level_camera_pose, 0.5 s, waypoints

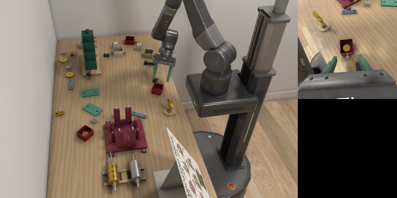R 83 1043 1326, -20 82 -54, -94 0 34, 66. Base. Camera 1097, 1 67 74, 100 -2 0
R521761581480582446406500534066 B500500500

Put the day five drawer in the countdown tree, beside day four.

R519769576481582446406500533066
